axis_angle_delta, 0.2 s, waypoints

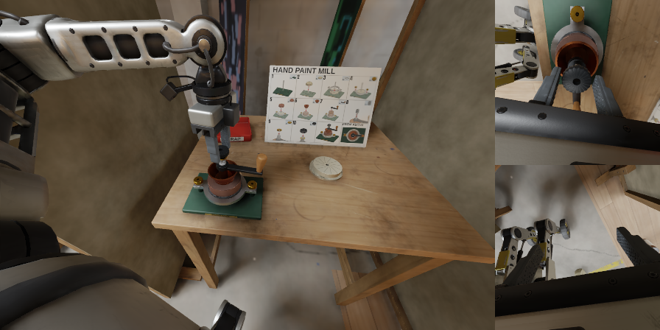R 269 -380 155, 0 0 -100, 0 -100 0, 110. L 375 226 174, 0 0 -100, 99 11 0, 48. Base. Head 25 42. Camera 116 35 412, 67 31 -67, 42 -91 0

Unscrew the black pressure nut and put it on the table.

left position: -0.1 0.0 0.0; rotation: 0.00 0.00 -1.00 12.5
base: 0.0 0.0 0.0
head: -0.1 0.0
